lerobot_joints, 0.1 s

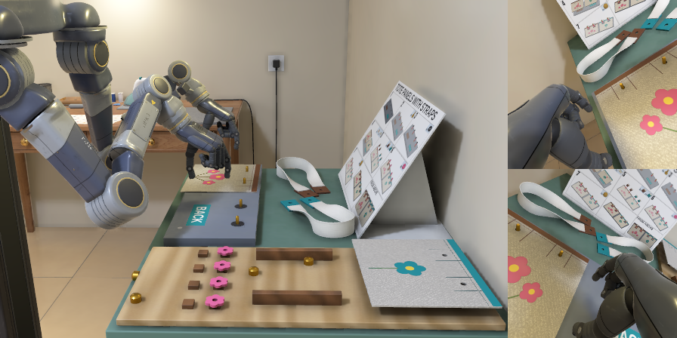R joints -13 39 -56 101 -2 -105 70, 401 101 74, 2 10 -99, 100 -1 2, 47, tips 15 4 124, 15 89 126, 6 44 74, -10 40 66, -21 39 59. L joints 75 20 -39 116 38 -97 -16, 403 354 75, 2 -10 -99, -100 1 -2, 47, tips 15 -5 125, 15 -89 125, 7 -44 74, -9 -41 66, -21 -39 59. Torso joints 532. Base. Camera 570 -1115 473, -5 95 -30, 100 5 -1
{"right_j1.pos": -13.0, "right_j2.pos": 39.2, "right_j3.pos": -55.9, "right_j4.pos": 101.2, "right_j5.pos": -1.6, "right_j6.pos": -105.0, "right_j7.pos": 69.8, "right_grip.pos": 49, "right_thumb_x.pos": 15.0, "right_thumb_y.pos": 4.1, "right_thumb_z.pos": 124.4, "right_index_x.pos": 14.9, "right_index_y.pos": 89.2, "right_index_z.pos": 125.7, "right_middle_x.pos": 6.2, "right_middle_y.pos": 43.5, "right_middle_z.pos": 74.0, "right_ring_x.pos": -9.5, "right_ring_y.pos": 40.4, "right_ring_z.pos": 66.1, "right_little_x.pos": -20.9, "right_little_y.pos": 38.8, "right_little_z.pos": 59.1, "left_j1.pos": 75.0, "left_j2.pos": 20.4, "left_j3.pos": -38.8, "left_j4.pos": 116.3, "left_j5.pos": 37.9, "left_j6.pos": -97.4, "left_j7.pos": -16.2, "left_grip.pos": 49, "left_thumb_x.pos": 14.9, "left_thumb_y.pos": -4.5, "left_thumb_z.pos": 124.5, "left_index_x.pos": 14.6, "left_index_y.pos": -88.9, "left_index_z.pos": 125.4, "left_middle_x.pos": 6.6, "left_middle_y.pos": -43.6, "left_middle_z.pos": 73.8, "left_ring_x.pos": -9.5, "left_ring_y.pos": -40.6, "left_ring_z.pos": 65.5, "left_little_x.pos": -21.1, "left_little_y.pos": -38.7, "left_little_z.pos": 59.4, "t1.pos": 532.2, "forward.pos": 0.0, "left.pos": 0.0, "turn_left.pos": 0.0}

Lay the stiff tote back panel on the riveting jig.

{"right_j1.pos": -14.4, "right_j2.pos": 42.0, "right_j3.pos": -53.9, "right_j4.pos": 102.0, "right_j5.pos": 0.2, "right_j6.pos": -108.1, "right_j7.pos": 69.1, "right_grip.pos": 50, "right_thumb_x.pos": 14.8, "right_thumb_y.pos": 4.5, "right_thumb_z.pos": 124.4, "right_index_x.pos": 15.0, "right_index_y.pos": 88.7, "right_index_z.pos": 125.7, "right_middle_x.pos": 6.2, "right_middle_y.pos": 43.6, "right_middle_z.pos": 74.0, "right_ring_x.pos": -9.6, "right_ring_y.pos": 40.5, "right_ring_z.pos": 65.8, "right_little_x.pos": -20.7, "right_little_y.pos": 38.8, "right_little_z.pos": 59.1, "left_j1.pos": 73.6, "left_j2.pos": 24.3, "left_j3.pos": -37.6, "left_j4.pos": 117.4, "left_j5.pos": 40.3, "left_j6.pos": -100.4, "left_j7.pos": -12.5, "left_grip.pos": 49, "left_thumb_x.pos": 15.2, "left_thumb_y.pos": -4.8, "left_thumb_z.pos": 124.5, "left_index_x.pos": 14.8, "left_index_y.pos": -88.4, "left_index_z.pos": 125.4, "left_middle_x.pos": 6.7, "left_middle_y.pos": -43.7, "left_middle_z.pos": 73.0, "left_ring_x.pos": -9.5, "left_ring_y.pos": -40.7, "left_ring_z.pos": 65.6, "left_little_x.pos": -20.8, "left_little_y.pos": -39.2, "left_little_z.pos": 59.0, "t1.pos": 531.9, "forward.pos": 0.0, "left.pos": 0.0, "turn_left.pos": 0.0}
